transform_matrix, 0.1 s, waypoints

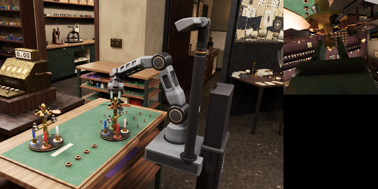R 431 106 258, -40 69 -60, -87 -50 0, 34. Base. Camera -301 1276 731, 41 -86 -30, -90 -44 4
matrix: 0.297 -0.866 -0.403 0.431 -0.516 -0.500 0.695 0.106 -0.803 0.002 -0.596 0.258; gripper: 0.034
base: 0.000 0.000 0.000

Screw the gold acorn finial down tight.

matrix: 0.286 -0.872 -0.396 0.434 -0.516 -0.489 0.703 0.102 -0.807 0.004 -0.590 0.261
base: 0.000 0.000 -0.001
